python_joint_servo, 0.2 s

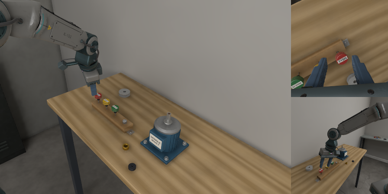R joints 44 15 15 106 6 45 40, 514 -236 982, 30 -1 -95, 91 29 29, 44. Torso joints 429. Base. Camera -243 -315 1437, 82 -16 -55, -15 -99 5
arm.servo_j([0.760, 0.260, 0.255, 1.845, 0.112, 0.778, 0.691])
arm.gripper.move(0.044)
torso.move(0.429)
base.move(0.000, 0.000, 0.000)

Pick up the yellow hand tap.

arm.servo_j([0.751, 0.366, 0.237, 1.693, -0.040, 0.992, 0.546])
